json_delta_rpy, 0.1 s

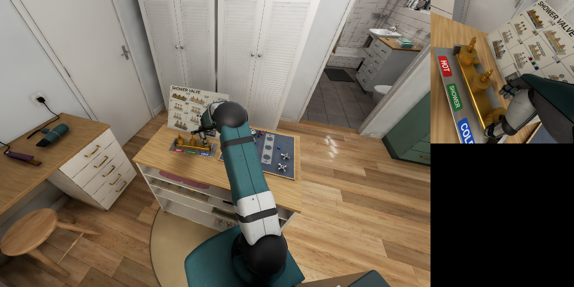R 697 -52 63, -11 1 -99, 99 -10 -11, 71, tips 14 2 124, 24 87 125, 7 87 125. Base. Head -21 46. Camera -11 144 774, 66 -25 -71, -37 -93 -1

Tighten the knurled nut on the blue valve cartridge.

{"arm": {"position": {"x": 5.4, "y": 2.0, "z": 0.0}, "rotation": {"roll": -0.2, "pitch": 0.1, "yaw": 0.3}, "grip": 0.59, "thumb": {"thumb_x": 0.9, "thumb_y": 1.2, "thumb_z": 0.2}}}
